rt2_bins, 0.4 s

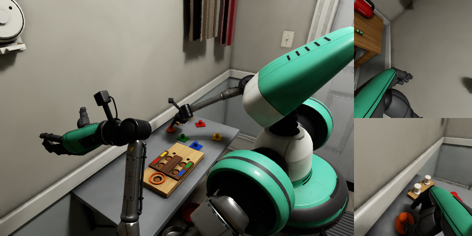R 710 -280 64, 55 16 -82, 28 -96 0, 20, tips 15 22 125, 15 71 126, 7 43 74, -10 40 66, -21 39 59. L 493 396 456, 99 -14 -4, -12 -93 35, 96, tips 15 12 123, 21 -106 124, 4 -106 125, -13 -107 122, -28 -104 102. Base. Camera -78 595 771, 57 -65 -50, -76 -65 -1

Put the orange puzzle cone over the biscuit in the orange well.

0 140 132 110 128 128 128 202 128 128 128 128 128 128 128 128 128 128 128 128 128 128 128 128 128 128 128 128 128 0 128 128 128 128 128 128 128 128 128 128 128 128 128 128 128 128 128 128
